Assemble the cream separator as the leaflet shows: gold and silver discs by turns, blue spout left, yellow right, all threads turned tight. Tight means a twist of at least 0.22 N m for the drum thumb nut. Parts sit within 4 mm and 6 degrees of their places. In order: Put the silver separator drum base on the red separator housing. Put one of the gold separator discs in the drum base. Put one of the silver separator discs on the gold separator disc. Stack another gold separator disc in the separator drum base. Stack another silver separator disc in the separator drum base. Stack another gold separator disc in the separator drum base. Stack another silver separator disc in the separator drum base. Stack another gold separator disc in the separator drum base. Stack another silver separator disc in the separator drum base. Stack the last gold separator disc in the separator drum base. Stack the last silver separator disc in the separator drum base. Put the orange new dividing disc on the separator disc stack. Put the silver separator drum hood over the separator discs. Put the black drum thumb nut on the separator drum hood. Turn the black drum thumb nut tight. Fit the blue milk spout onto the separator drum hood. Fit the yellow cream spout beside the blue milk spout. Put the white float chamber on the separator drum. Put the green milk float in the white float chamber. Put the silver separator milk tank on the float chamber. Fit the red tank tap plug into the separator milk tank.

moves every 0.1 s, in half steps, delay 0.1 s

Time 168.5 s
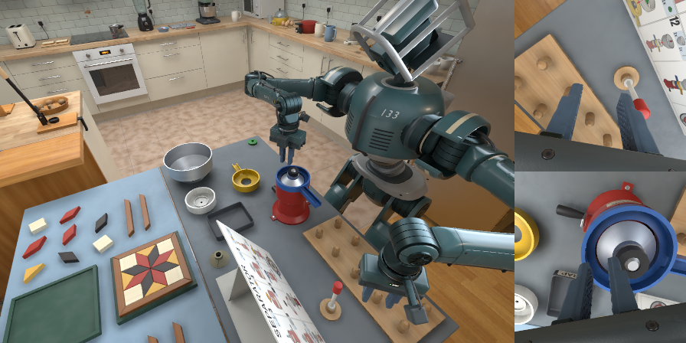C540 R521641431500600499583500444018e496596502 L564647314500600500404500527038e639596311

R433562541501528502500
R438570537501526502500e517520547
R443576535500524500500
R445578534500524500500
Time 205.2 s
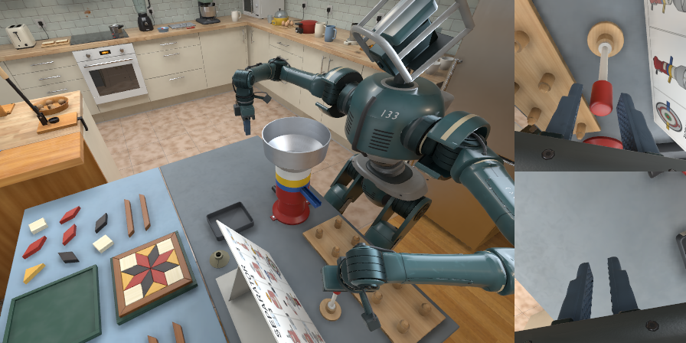C540 R486637476500600500525500403018e518596543 L549664329500595530400500501038e623602310

L500508500
L500504500
hold
hold
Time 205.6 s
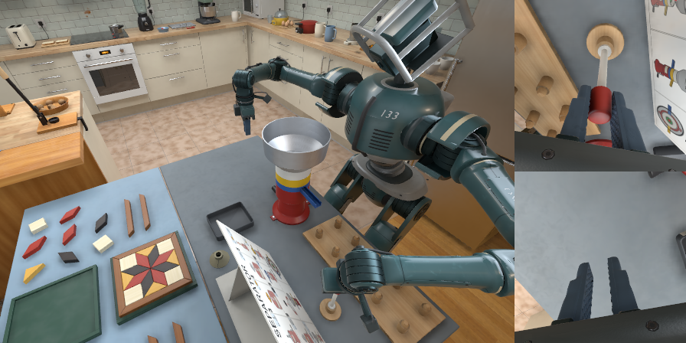C540 R486637476500600500525500403018e518596543 L549666329500595530400500501021e623603310

L500488500
L501472502
L499448512
L495428527
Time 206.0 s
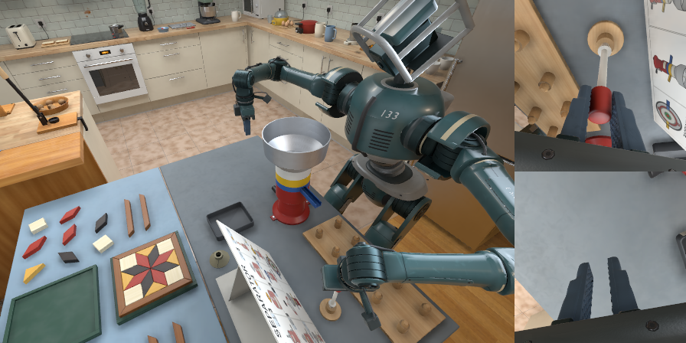C540 R486637476500600500525500403018e518596543 L549662330500595530400500501021e623602310

L489418544
L487416559
L488416565e471466504
L489416567e468464506
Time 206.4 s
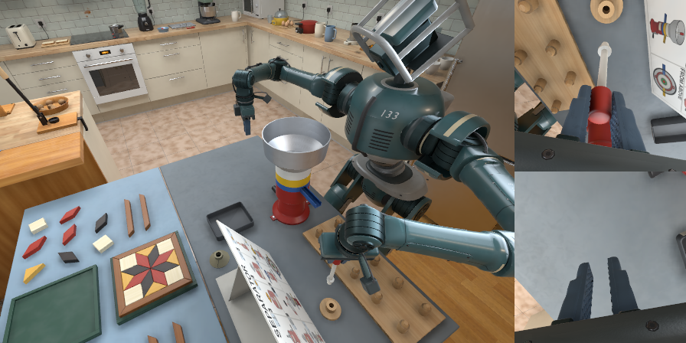C540 R486637476500600500525500403018e518596543 L546644340500596529400500501021e621597310

L486416566e468460508
L486418566e461462511
R500500500 L486418566
L486416566
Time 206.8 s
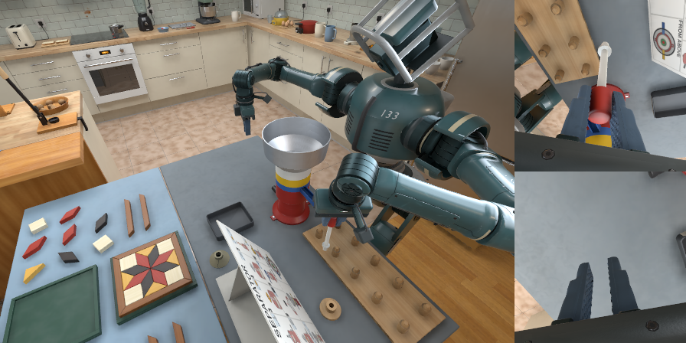C540 R486637476500600500525500403018e518596543 L544626354500596529400500501021e614589312

L488416565
L488418565
L486418566
L486416566e457446535
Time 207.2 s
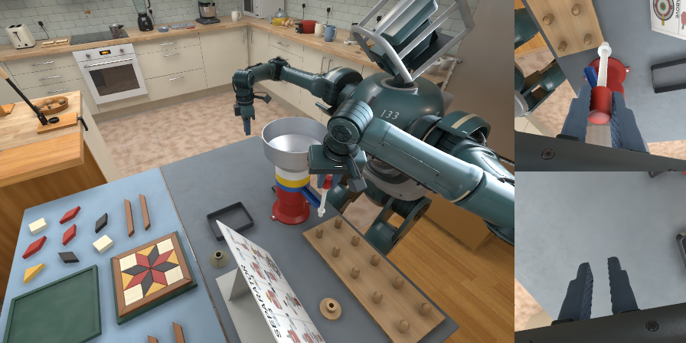C540 R486637476500600500525500403018e518596543 L541607368500596529400500501021e604580316

L486416566e458446539
L488418565e458446543
L487418563e461446549
L485420564e463448554
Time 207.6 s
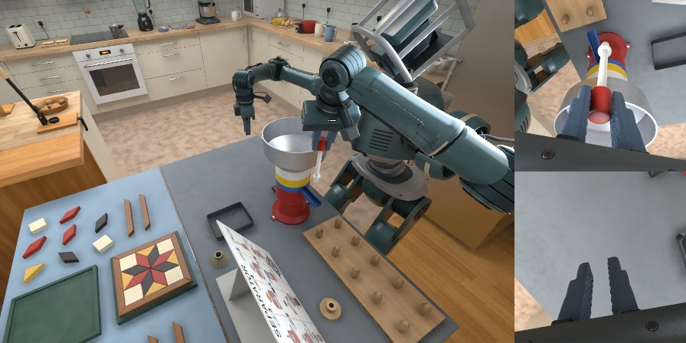C540 R486637476500600500525500403018e518596543 L538589382500596529400500501021e594568325

L485432568e463454554
L487452572e465462553
L484488576e466478546
L482522581e465492538
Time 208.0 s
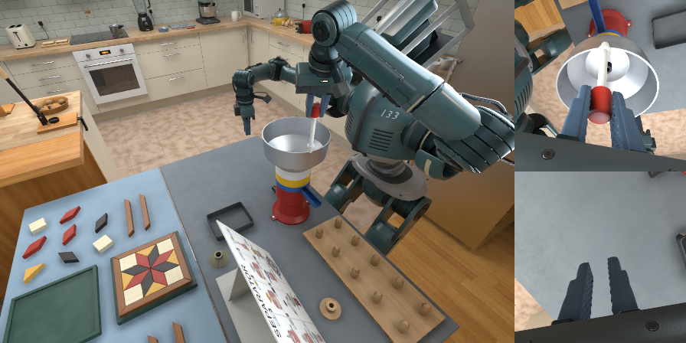C540 R486637476500600500525500403018e518596543 L534576397500596529400500501021e586558336

L482548581e464504532
L484564576e464512527
L485568568502500499500e465516525
L486562561
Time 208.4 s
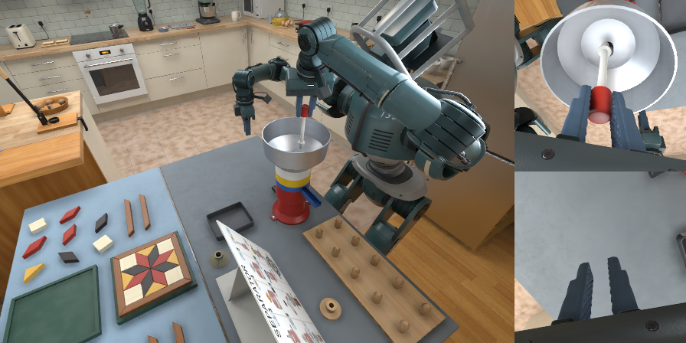C540 R486637476500600500525500403018e518597543 L531587414500596529400500501021e579558344

L490544546
L493528527
L497512512
hold
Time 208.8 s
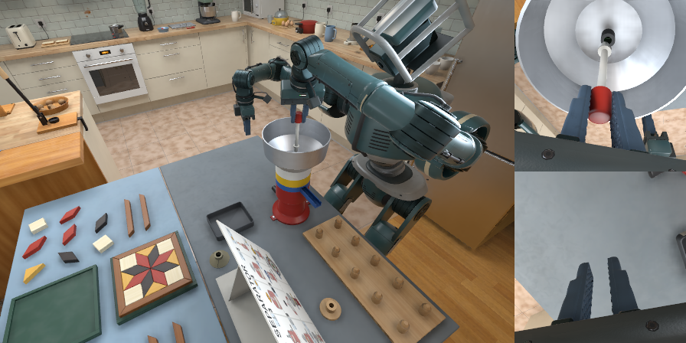C540 R486637476500600500525500403018e518596543 L529596423500596529400500501021e573561348

hold
hold
L497508497
L494518496
L496522495
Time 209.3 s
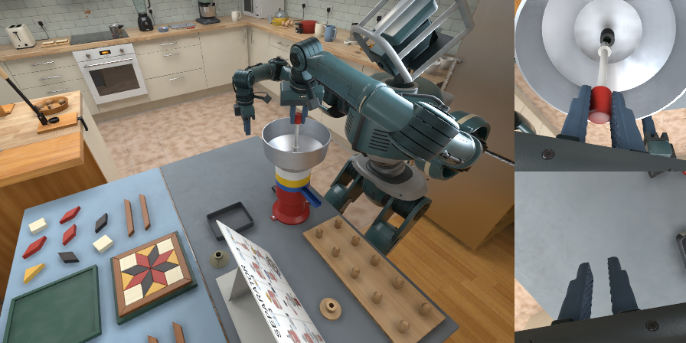C540 R486637476500600500525500403018e518596543 L528597423500596530400500501021e573561349

L498520496
L500520500
L500520500
L500522500
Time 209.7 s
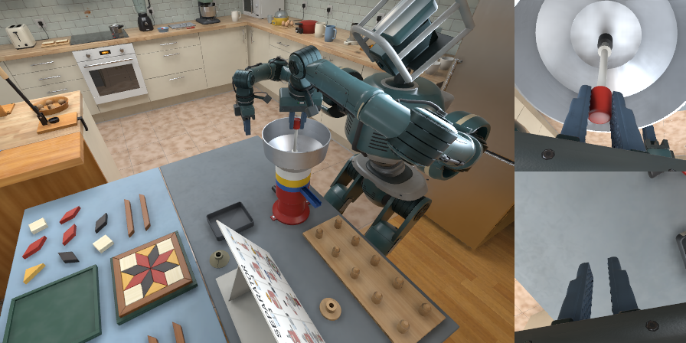C540 R486637476500600500525500403018e518596543 L528601423500595530400500501021e572563347

L498526501
L498528501
L498528501
L499526503
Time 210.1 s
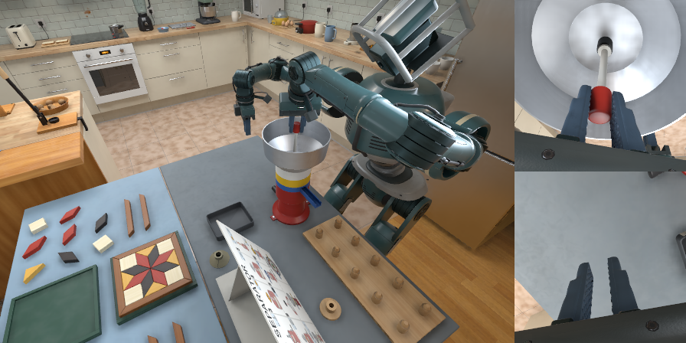C540 R486637476500600500525500403018e518596543 L528604423500595530400500501021e572565347

L499526503
L498528501
hold
L500528500
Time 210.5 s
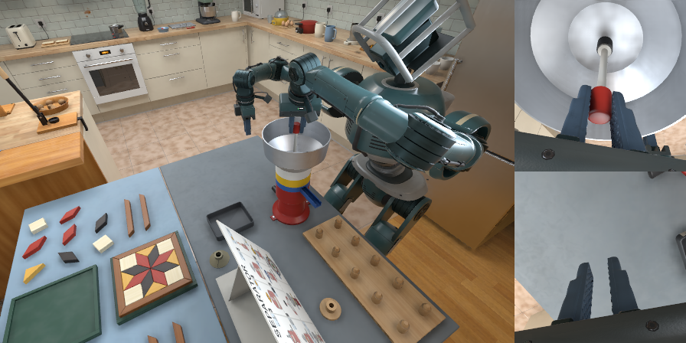C540 R486637476500600500525500403018e518596543 L528605423500595530400500501021e572565346

hold
L500526500
L500514500
L500504500500500500500
L500502500
L500502500500500500515
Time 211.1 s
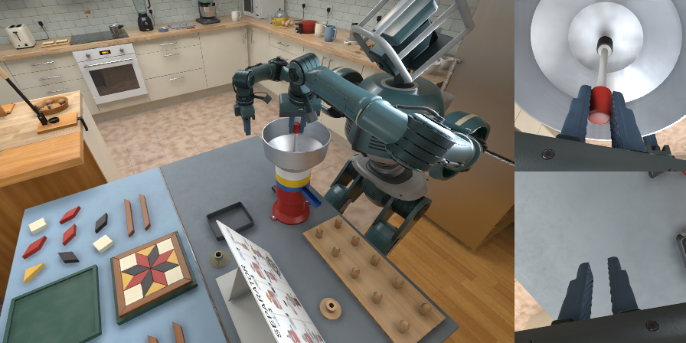C540 R486637476500600500525500403018e518596543 L528605423500595531400500501021e572565346

hold
L500500500
hold
hold
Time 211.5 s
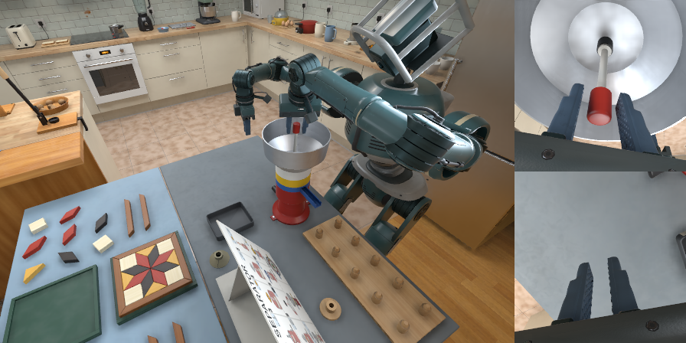C540 R486637476500600500525500403018e518596543 L528605423500595531400500501036e572565346

hold
L500488500
L502474499
L502454499
L503438497498500501500
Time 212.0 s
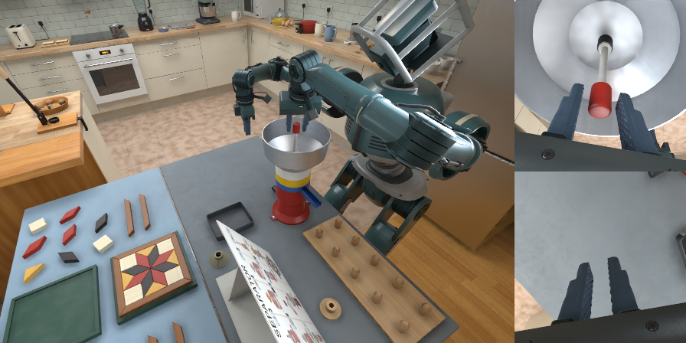C540 R486637476500600500525500403018e518596543 L528602423500595531400500501036e572564347

L509438485496500500500e519468507
L519452469496500500540e525472493
L530474445491500500540
L540496424487500500540
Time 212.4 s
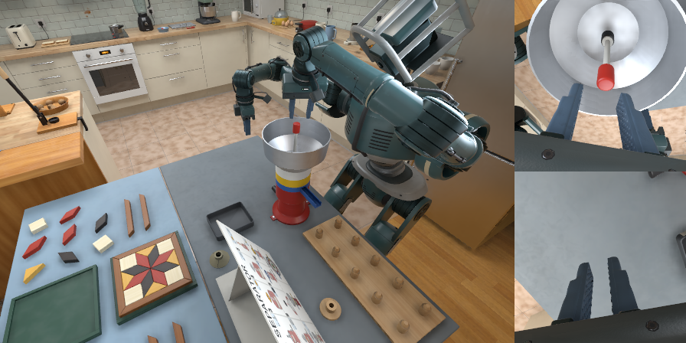C540 R486637476500600500525500403018e518596543 L530590419500596528400500501042e576558347

L547506415485500500539
L550510411485500500500
L552512411484500499500e559506447
L552512411484500499500e562508452
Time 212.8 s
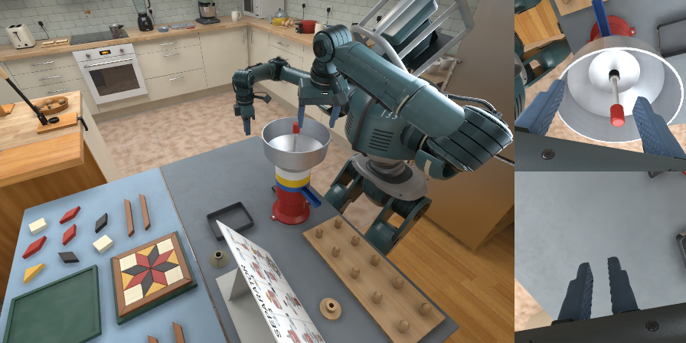C540 R486637476500600500525500403018e518596543 L540590402499598518400499501078e586559336

L550510411484500499500e562512454
L548510412484500499500e562516457
L544510418487500500500e558516463
L540510429487500500500e557508472
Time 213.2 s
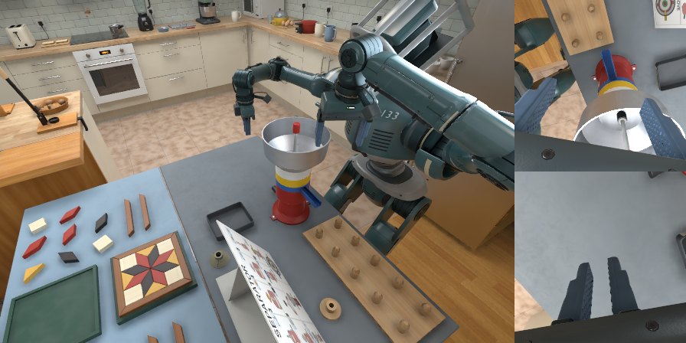C540 R486637476500600500525500403018e518596543 L551592382500600507400500501090e599561326

L530506449490500498500e548498485
L517502470493500499500e532494494
L507502486
hold
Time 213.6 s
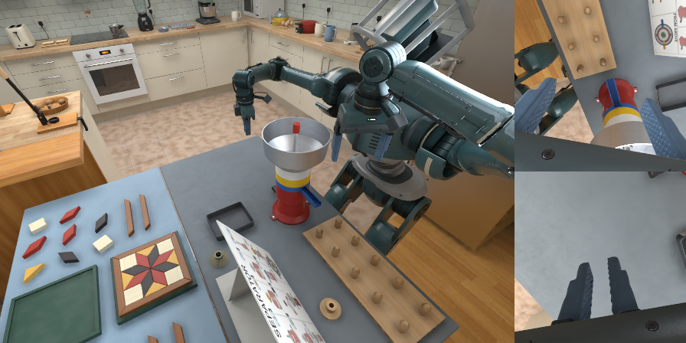C540 R486637476500600500525500403018e518596543 L557594371500600500400500501090e610562322

hold
hold
hold
hold
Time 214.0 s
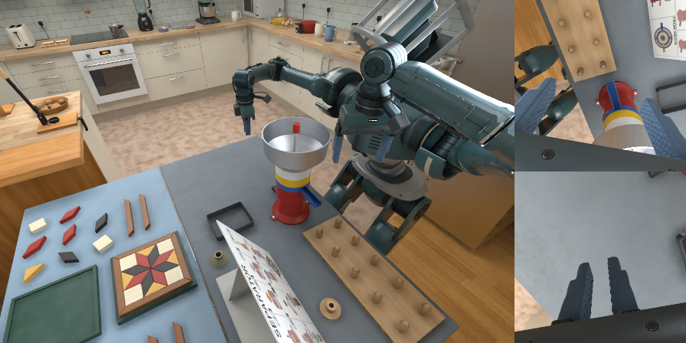C540 R486637476500600500525500403018e518596543 L558594370500600499400500501090e610562322

hold
hold
hold
hold
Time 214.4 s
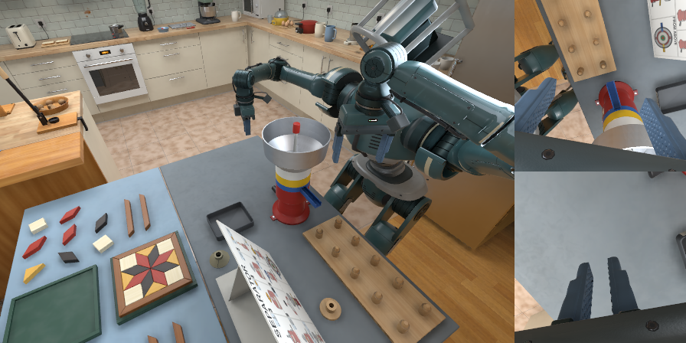C540 R486637476500600500525500403018e518596543 L557594370500600500400500501090e610562322

done
